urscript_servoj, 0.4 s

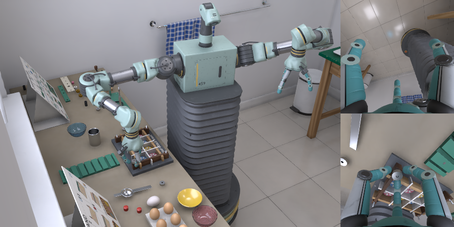R joints 41 89 -55 124 -127 95 -5, 314 -449 62, 0 0 -100, -98 -21 0, 30, tips 0 -23 147, 20 11 146, -20 12 146. L joints 125 58 -89 118 -111 138 -58, 357 288 355, 0 0 -100, 34 -94 0, 142, tips 0 82 147, 71 -41 147, -71 -41 147. Torso joints 325. Base. Camera 1590 -662 1200, -79 24 -56, 30 95 -1
servoj([0.7113, 1.5534, -0.9539, 2.1635, -2.2173, 1.6498, -0.0915]) # right
rq_move(201) # right
set_thumb([0.000, -0.023, 0.147]) # right
set_index([0.020, 0.011, 0.146]) # right
set_middle([-0.020, 0.012, 0.146]) # right
servoj([2.1740, 1.0197, -1.5523, 2.0534, -1.9380, 2.4033, -1.0130]) # left
rq_move(0) # left
set_thumb([0.000, 0.082, 0.147]) # left
set_index([0.071, -0.041, 0.147]) # left
set_middle([-0.071, -0.041, 0.147]) # left
set_torso([0.325])
set_base([0.000, 0.000, 0.0000])

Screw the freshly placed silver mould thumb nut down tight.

servoj([0.7057, 1.5527, -0.9494, 2.1658, -2.2202, 1.6496, -1.1220]) # right
rq_move(202) # right
set_base([0.000, 0.000, -0.0001])
